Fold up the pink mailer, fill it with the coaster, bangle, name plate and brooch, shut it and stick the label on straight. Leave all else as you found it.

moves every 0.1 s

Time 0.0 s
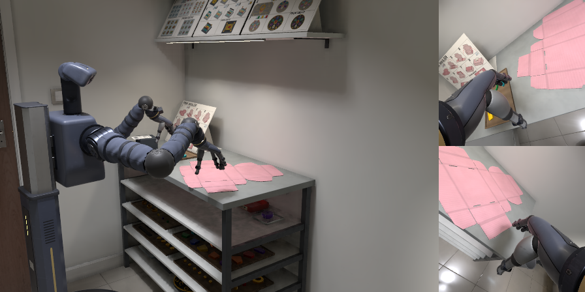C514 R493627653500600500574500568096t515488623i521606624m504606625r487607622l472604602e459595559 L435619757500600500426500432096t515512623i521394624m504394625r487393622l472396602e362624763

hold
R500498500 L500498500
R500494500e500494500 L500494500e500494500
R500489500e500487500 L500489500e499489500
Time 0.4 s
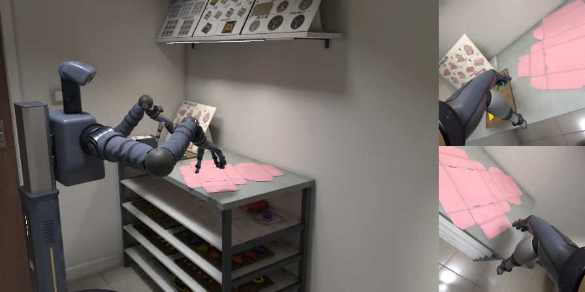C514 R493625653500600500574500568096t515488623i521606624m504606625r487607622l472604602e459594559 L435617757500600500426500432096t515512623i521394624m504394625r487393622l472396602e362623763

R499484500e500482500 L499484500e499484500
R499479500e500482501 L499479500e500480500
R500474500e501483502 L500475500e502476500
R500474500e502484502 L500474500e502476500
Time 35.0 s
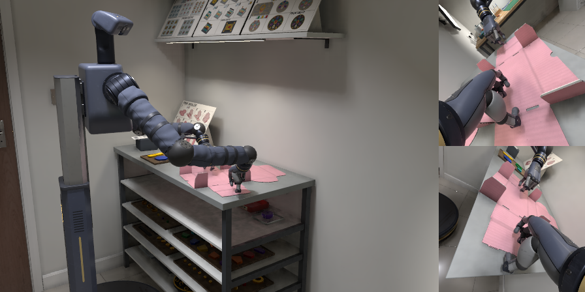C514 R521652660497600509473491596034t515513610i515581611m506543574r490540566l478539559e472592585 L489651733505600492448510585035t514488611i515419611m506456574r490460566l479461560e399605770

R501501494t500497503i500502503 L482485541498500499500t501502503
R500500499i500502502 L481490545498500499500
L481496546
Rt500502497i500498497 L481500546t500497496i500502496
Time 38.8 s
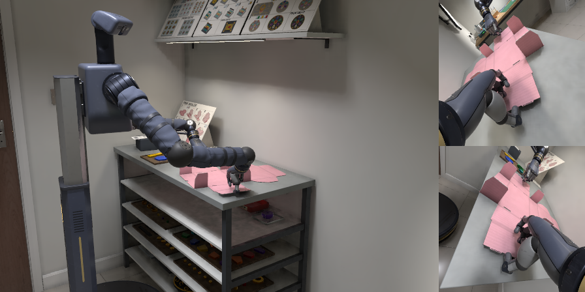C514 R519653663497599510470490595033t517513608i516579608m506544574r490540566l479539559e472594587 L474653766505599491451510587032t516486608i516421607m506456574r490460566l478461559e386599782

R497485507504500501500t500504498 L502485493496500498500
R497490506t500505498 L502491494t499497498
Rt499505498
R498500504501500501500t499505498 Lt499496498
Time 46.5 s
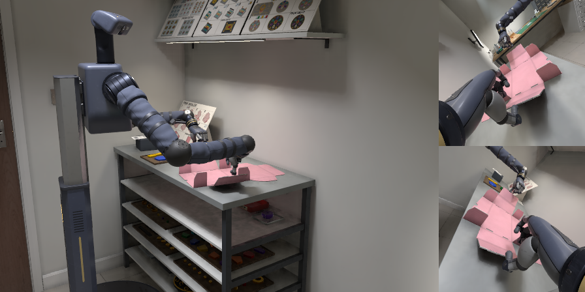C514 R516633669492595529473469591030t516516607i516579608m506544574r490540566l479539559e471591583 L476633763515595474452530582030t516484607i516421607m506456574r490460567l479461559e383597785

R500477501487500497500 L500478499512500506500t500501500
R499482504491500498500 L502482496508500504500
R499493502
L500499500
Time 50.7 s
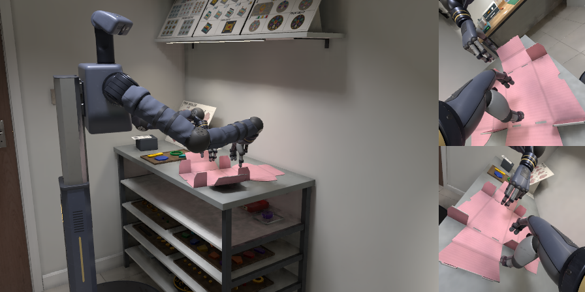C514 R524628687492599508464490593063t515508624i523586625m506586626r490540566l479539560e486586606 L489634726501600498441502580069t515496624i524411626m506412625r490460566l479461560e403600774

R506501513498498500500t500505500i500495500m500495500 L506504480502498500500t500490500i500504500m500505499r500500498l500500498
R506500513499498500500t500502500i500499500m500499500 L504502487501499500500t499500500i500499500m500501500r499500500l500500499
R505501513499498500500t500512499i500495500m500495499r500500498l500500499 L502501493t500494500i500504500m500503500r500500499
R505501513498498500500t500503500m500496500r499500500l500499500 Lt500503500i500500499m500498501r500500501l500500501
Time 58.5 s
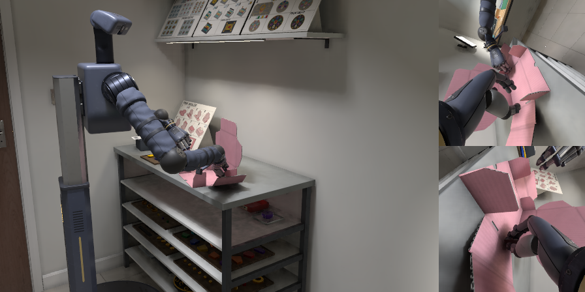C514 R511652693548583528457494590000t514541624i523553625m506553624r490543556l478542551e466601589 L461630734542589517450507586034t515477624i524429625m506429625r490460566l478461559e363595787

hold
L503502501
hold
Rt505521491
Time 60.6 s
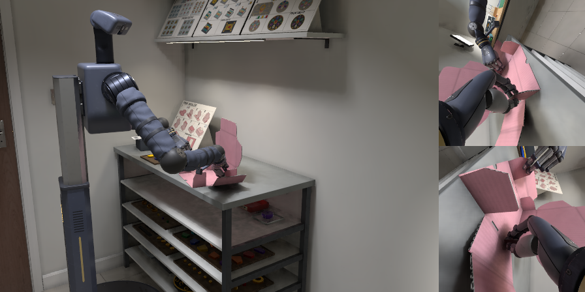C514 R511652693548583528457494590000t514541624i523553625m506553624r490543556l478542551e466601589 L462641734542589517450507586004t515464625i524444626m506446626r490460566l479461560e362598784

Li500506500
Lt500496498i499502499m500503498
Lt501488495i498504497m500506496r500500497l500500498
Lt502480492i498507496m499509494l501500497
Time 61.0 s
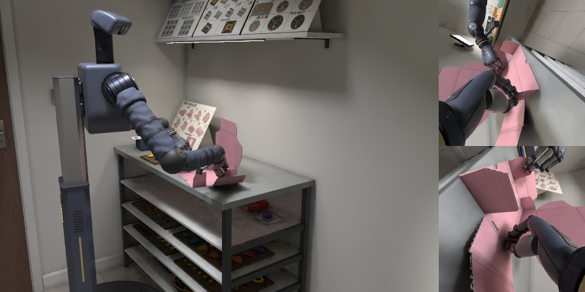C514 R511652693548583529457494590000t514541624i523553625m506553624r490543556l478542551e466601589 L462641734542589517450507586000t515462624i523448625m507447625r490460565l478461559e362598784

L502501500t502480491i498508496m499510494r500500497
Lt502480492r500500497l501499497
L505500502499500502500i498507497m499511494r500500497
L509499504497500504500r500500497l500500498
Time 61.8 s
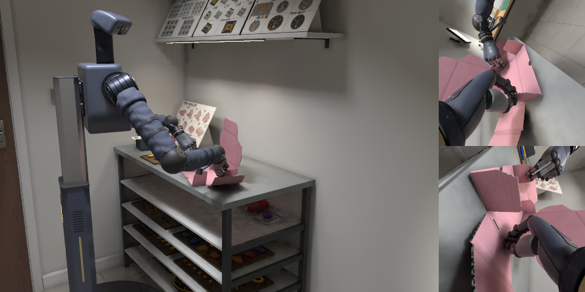C514 R511652694549583529457494590000t515541624i523554625m506553624r490543556l478542551e466601590 L468641737530595508450509586000t514461624i523450624m506446625r490459558l479459553e370597786

R501510498 L520501508493501509500
L520504508493501509500t504481492i499505498m499513493r499499499l500499498
L518507508493501508500
L515509507494501507500
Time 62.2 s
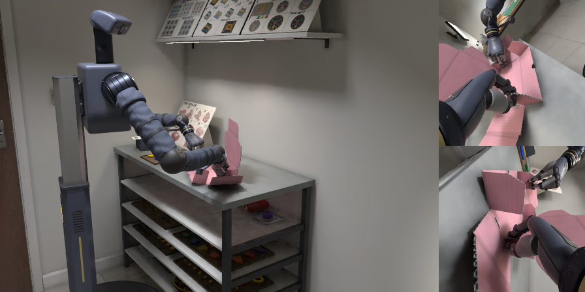C514 R512652693549582529458494590000t515541624i523555625m506553624r490543556l478542551e466601590 L475641739519598496451513586000t512461623i522451624m503445626r490458557l478458551e380596785

L510510505497500505500t507481493i500503499r500498499
L506510504
hold
hold
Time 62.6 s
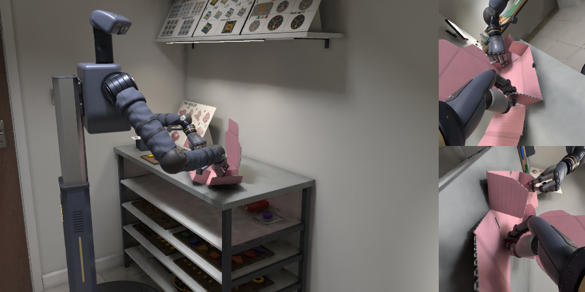C514 R512652693549582529458494590000t515541624i523555625m506553624r490543556l478542551e466601590 L476641740516598495451513586000t511460623i523451624m503444626r490457556l478458551e384596785

L504508506502503497500
L506505509504508494500
L508503511505509493500m502516492
L510502511505509494500
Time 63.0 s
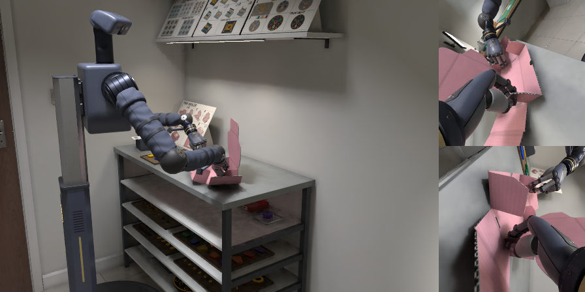C514 R512652694549582528458494590000t515541624i523555625m506552624r490543556l478542551e466601590 L478640743524597498462511592000t512461623i523450624m502446626r490457556l478458551e384595785

Rt503520492 L514504509501506500500
L518506505497502506500
L520509504496501509500
L520513504495501510500
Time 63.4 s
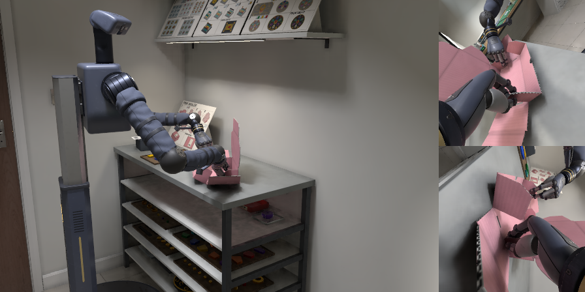C514 R512652693549582528458494590000t515541624i523555626m506552624r490543556l478542551e466601590 L484641746516598493466513593000t512461624i523451624m501447625r490457556l478458551e393595783

L519517504495501510500
L516519504495501510500
L513521503495501511500
L510523502495501511500
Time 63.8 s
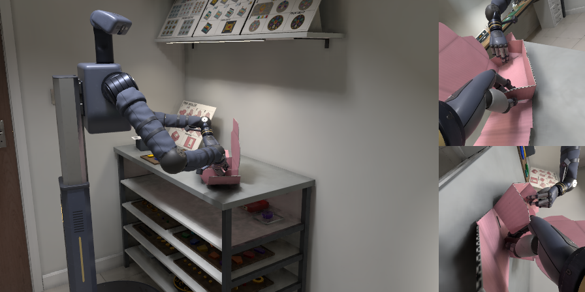C514 R512652693549582528458494590000t515541624i523555626m506552624r490543556l478542551e466601590 L491646747501599484466516593000t513462624i523450624m501448625r490457556l478458551e407593777

L506519501
L500515499t506479492i498505498
hold
Rt501520491i498488495
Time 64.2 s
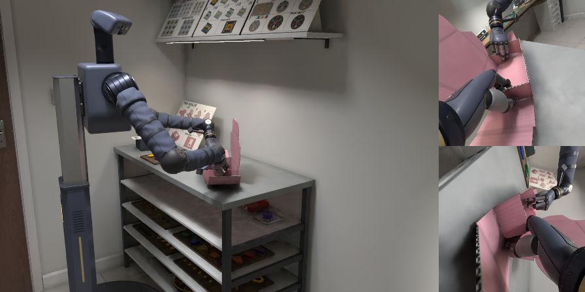C514 R512652693549583528458494590000t515541624i523555626m506552624r490543556l478542551e466601589 L492649747499598482466516593000t513461624i523449624m501447625r490457556l478458551e412593774

hold
Lt505480492m504514492
Lt506477490i498507497m504516490
L495508499501502499500t506473487i498510496m503518489
L491507497502503497500t506472487i498510495
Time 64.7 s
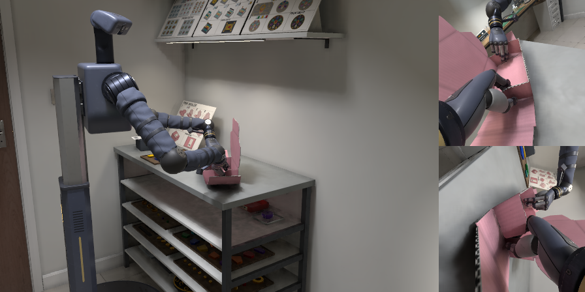C514 R512652693549583529458494590000t515541624i524555625m506552624r490543556l478542551e466601589 L492649747499598483467516593000t514460623i522449624m504447625r490457556l478458551e411593774

L486507495502499498500t505473487i498511495
L481507493501493500500
L478507491500489501500e466509513
L478507489500489501500
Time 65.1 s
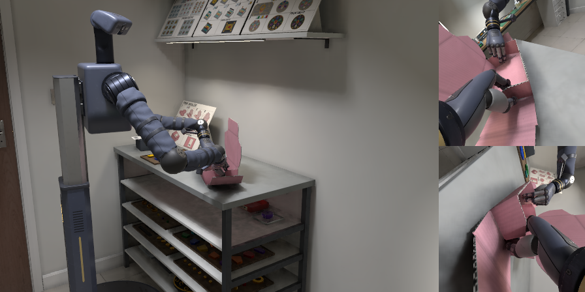C514 R511652694548583529457494590000t514541624i524554625m506552624r490543556l478542551e466601590 L485649744503599485460515591000t514460623i523449625m506447625r490457556l478458551e400596779

L480507489500490501500
L483507490500492501500
L488507493500494501500
L492507495
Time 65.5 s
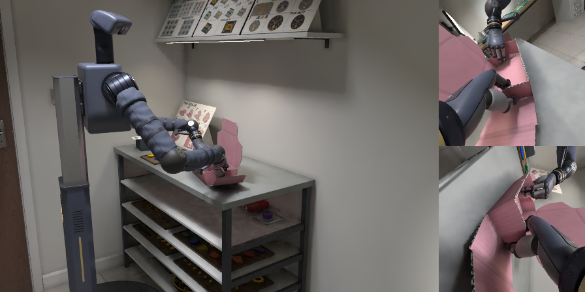C514 R511652694548583529457494590000t514541624i524553625m506553625r490543556l478542551e466601590 L479648741505599485450515585000t514460623i523449625m506447625r490457556l478458551e390598781

L493502496503499498500
L492497497505499495500
L490495496506499493500
L488494495507499493500
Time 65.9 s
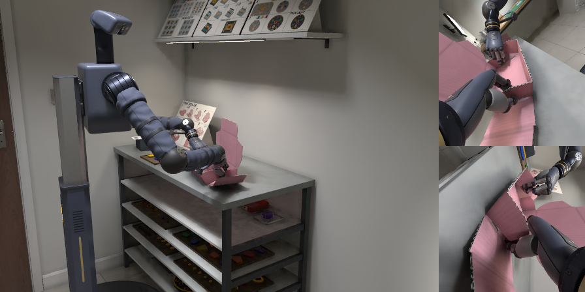C514 R511652694548583529457494590000t513540624i524553625m506553625r490543556l478542551e466601590 L476646739513599492449514585000t515460623i523448625m506447625r490457556l478458551e384597784

L489495494506499493500
Rt504520492 L492496495505499494500t503479491i498509496m499513493
L496497498503499497500t501493498i499503499m500504498
L499496499501499499500t499500500i500499500m500499501
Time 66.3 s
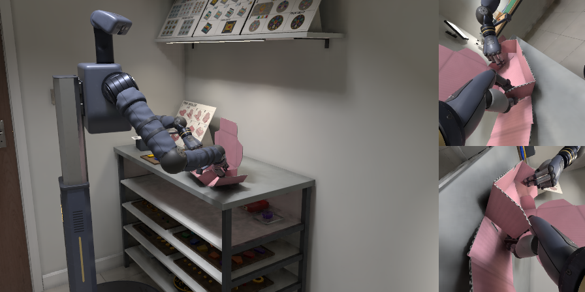C514 R511652694548583529457494590000t514540624i524552625m506553624r490543556l478542551e466601590 L473644738522598500449511585000t516461624i523448625m508448624r490457556l478458551e378596786

L501494500501500499500t499501500i500498500m498497501
L502493501t499502499i500497500m500496500
L503495501t499503499i500496500m500496499
Lt500510500i500489500m499489500r500500503l500501501
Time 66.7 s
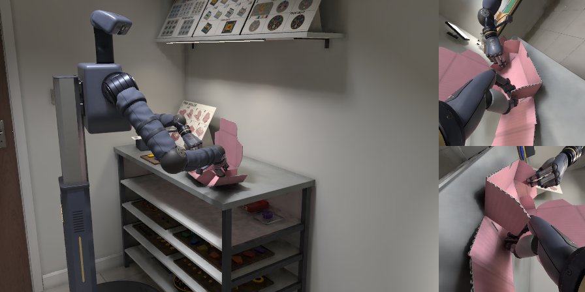C514 R511652694548583529457494590000t514540624i524552624m506553624r490543556l478542551e466601590 L473641738523597501449511586004t515464623i523445625m507444625r490457556l478458551e378596786

Lt500509501r500502506l500502505
Li501492501m500493501r500501504l500502504
L501501501t500498500i501500500m500501500r500502507l501502507
L499500500501499499500t500494499l501501505
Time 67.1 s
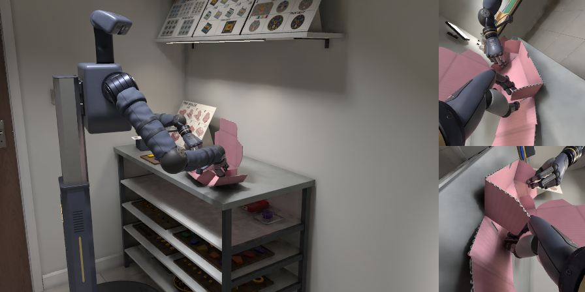C514 R511652694548583529457494590000t514540624i524552624m506553624r490543556l478542551e466601590 L473641738523597501449511586022t515472624i524435626m506435625r490458562l478461556e378596786

L495499498502498498500t500498500i500501500m500501500
L496498497502498498500t500496500i499502500m500501500
Lt501491498i499504499m500504499r500500498l500499498
Rt505521492 L501501500t501500500i500501500m500501500r500500501l500499500
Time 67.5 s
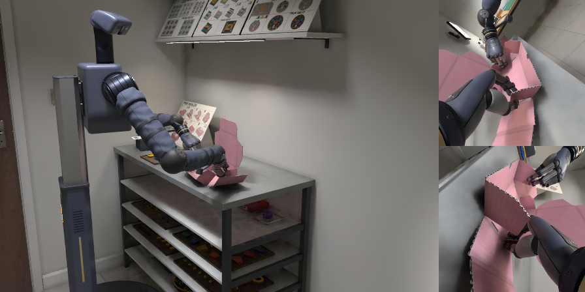C514 R511652694548583529457494590000t514540624i524552624m506553624r490543556l478542551e466601590 L471640737525597504448510584012t515465624i523438625m506438625r490459565l479461559e376595787

Lt500502501i500500501m500501501l500500501
Lt499500502i500503501m500503501
Lt499498501i500505500m500505500
Lt500495500i500507500m500506500
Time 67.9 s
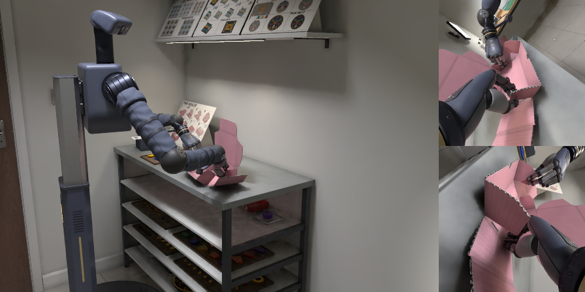C514 R511652694548583529457494590000t514540624i524552624m506553624r490543556l478542551e466601590 L471640737525597504448510585008t515465625i523441626m506441626r490459566l478461560e376596786

Lt500494500i500506500m500506500
Lt500494500i500506500m500505500
Lt500497499m500503499
L504502503498500502500t501491496i499505498m500505497r500500498l501500499
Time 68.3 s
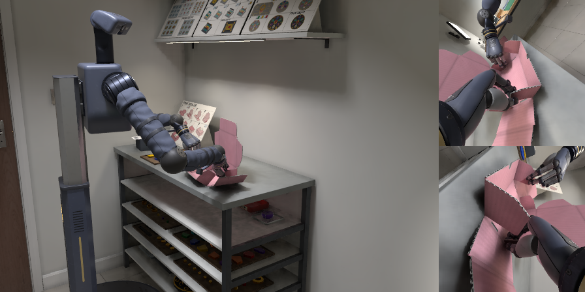C514 R511652694548583529457494590000t514540624i524552624m506553624r490543556l478542551e466601590 L471640737525597504448510585000t515462625i524447626m506446626r490459566l478461560e376595787

L508505505497501504500t502483492i498508496m499508495r500500497l501500497
L512507506496501505500t503478490i498509495m499509494
L514508506494501507500m499509495r500500497l501500497
L515509507494501507500t502479492r500500497l501500497
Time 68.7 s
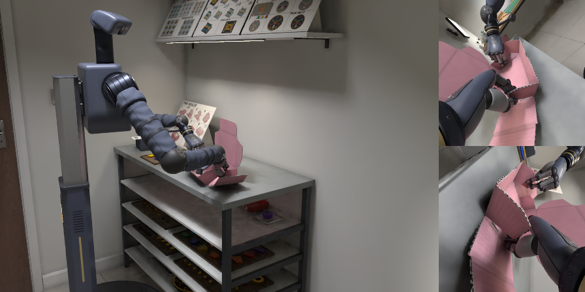C514 R511652694548583529457494590000t514540624i524552625m506553624r490543556l478542551e466601590 L475642739517598496448512585000t515460624i524448625m506446625r490460563l479461557e381596785

L515510507494501507500t502480492i497510496m500510495
L513512507494501507500r500500497l500500498
L512513506495501507500l500500498
L511513505495501506500
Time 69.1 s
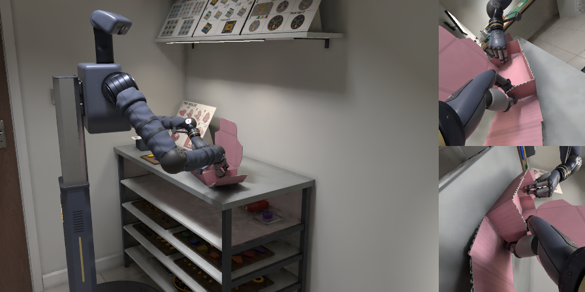C514 R511652694549583529457494590000t514540624i524552625m506553624r490543556l478542551e466601590 L479646741507599487448515584000t516459624i524447625m507446626r490460560l479461554e389597782

L509513504496501506500t502481492m499511494r500499497l500499498
L506511503497500504500
L504509502499500501500
L502507501
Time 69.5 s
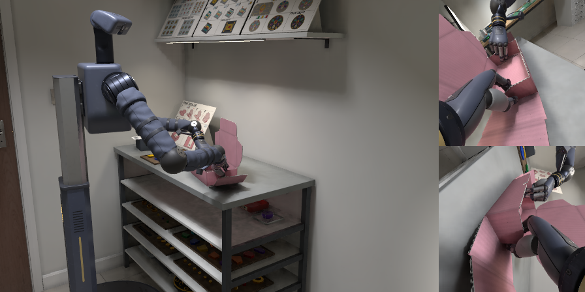C514 R511652694548583529457494590000t514540624i524552625m506553624r490543556l478542551e466601590 L481649742501598481448516584000t516459624i524447625m508446626r490459557l479460552e394598780

Rt506521491i498492497m499491495 Lr499499499l500499499
hold
hold
L502507502t501483493i497510496r500499499l500499500
L502509502t501486495i497509497m497510495
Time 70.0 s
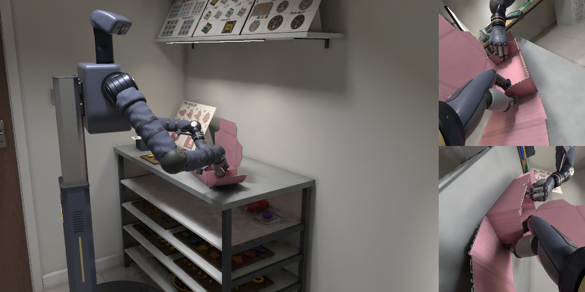C514 R511652693548583529457494590000t514540624i523553625m506553624r490543556l478542551e466601590 L481650742502598482448516584000t516459624i524447625m508446626r490458556l478459551e394598780

Lt501487496r500499500
Lt501488496i498508497m498509495
Lt501488496i499507497
Lt501489496m500507496
Rt504516494i498494498m500493497
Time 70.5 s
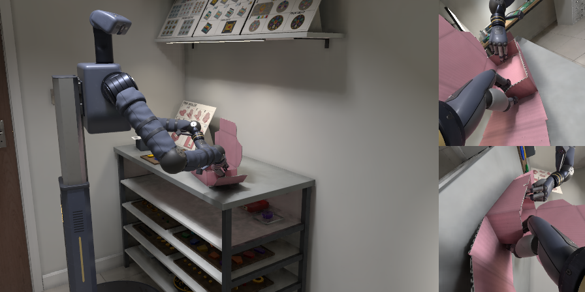C514 R511652693548583529457494590000t514540624i523552625m506553624r490543556l478542551e466601590 L481650742503598482449517584000t516460624i524447625m506446626r490457556l478458550e394598780

R501507499t501506498i499498499m500497499 Li498506498
R501504499t500499500i500501500m500501500 Lt501490496
R501503500t500498500i501502500m500502500
R501502501t501500500i501500500m500500499 Lt501490497
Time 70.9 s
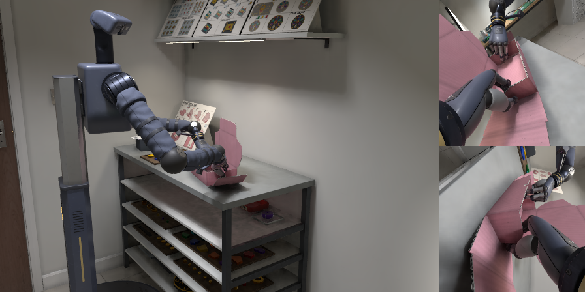C514 R511652693548583528457494590001t513538624i523554625m506554625r490543556l478542551e466600589 L482650742503598482449517584000t515460624i524447626m506446626r490457556l478458551e394598780

Rt501500500i500501500m500501500
Rt501495500i500507500m500506500r500500501l500500501
Rt501489499i501513500m500511500r500497503l501498503
Rt501487499i501515500m500509500r500498506l501497504
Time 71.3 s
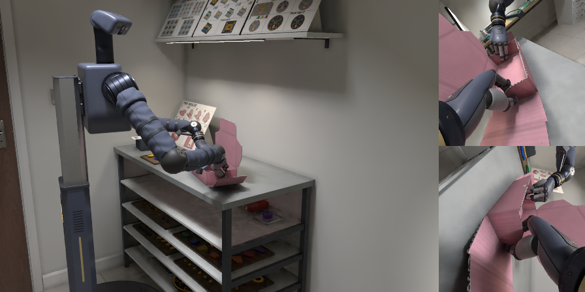C514 R511652693548583528457495590010t514534624i523559624m506560624r490542557l478541552e466600590 L482650742503598482449517584000t515460624i524447626m506446626r490457556l478458551e394598780

R502501500t502488500i500513501m500506501r500499504l500499503
R502500500t502489500i500511500m500504501r500500503l500499502
R499494498499501503500t502491501i500503501m500504501r500500502l500500502
R496485495497502506500t502490500m500505500r500500502
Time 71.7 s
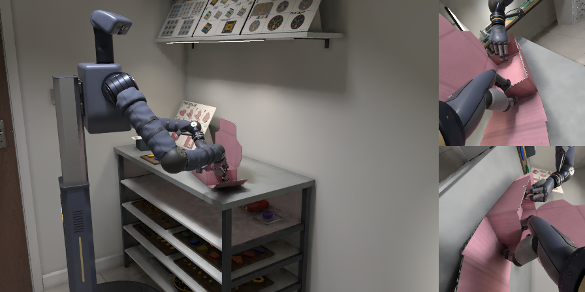C514 R510651693546584527458495591034t515521623i524573625m506567625r490541562l478539556e467600589 L482650742503598482449517584000t515460624i524447626m506446626r490457556l478458551e394598780

R492472493496504510500t500498501r500500502l501500502
R489464490495506513500i500501500m500505500r500500502
R491464487495507515500r500500502l500500502
R496468486496507516500t499499500i500504500m500505500r500500502l500500502
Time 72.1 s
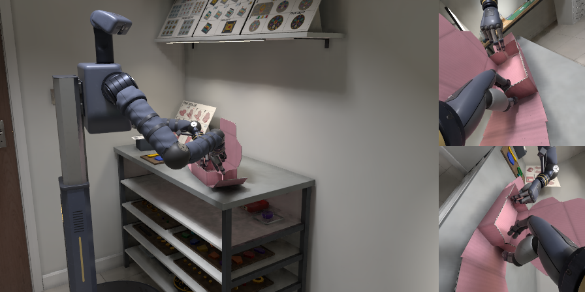C514 R506637687533593517466494594039t516519624i524573626m506573625r490541565l479539558e470594585 L482650742503598482449517584000t515460624i524447626m506446626r490457556l478458551e394598780

R504477483496507516500
R511486481497507516500t499497500i500504500m500504500
R515491479498507516500t500497500i500504500m500504500
R515493478499507515500t500497500
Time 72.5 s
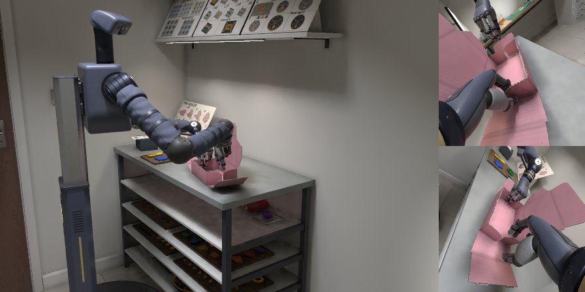C514 R508629678511599510478492597046t515516624i524577626m506578625r490541566l479539559e473589582 L482650742503598482449517584000t515460624i524447626m506446626r490457556l478458551e394598780

R516496475499507511500t500496500i500504500m500504500
R516500471500506508500
R515503466501506505500t500495500i500505500m500505500
R514506463502505502500i500503500m500503500
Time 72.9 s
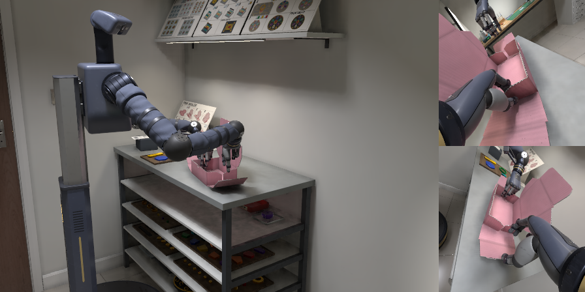C514 R514628665499599510489490599055t515512624i524582626m506582625r490541566l479539559e471585576 L482650742503598482449517584000t515460624i524447626m506446626r490457556l478458551e394598780

R514507463502505500500t500495500i500505500m500504500
R514506465502505500500i500503500
R511505473501504500500m500502500
R508504482
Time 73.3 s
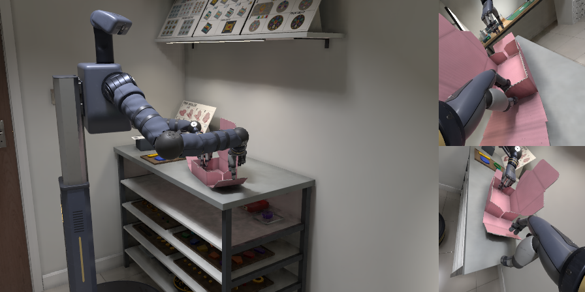C514 R519630650500599514496486599063t515508624i524586626m506586625r490541566l479539559e466581567 L482650742503598482448517584000t515460624i524447626m506446626r490457556l478458551e394598780

R505503491500501500500
hold
R501501501
Lt500490497
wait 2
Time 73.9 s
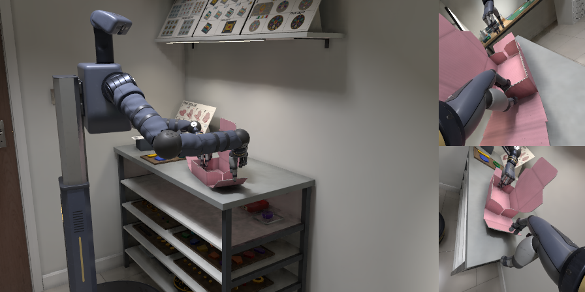C514 R520631648500599514497486599064t515507624i524586626m506586625r490541566l479539559e465581566 L482650742503598482449517584000t515460624i524447626m506446626r490457556l478458551e394598780

R502501502
R503501502
hold
hold
hold
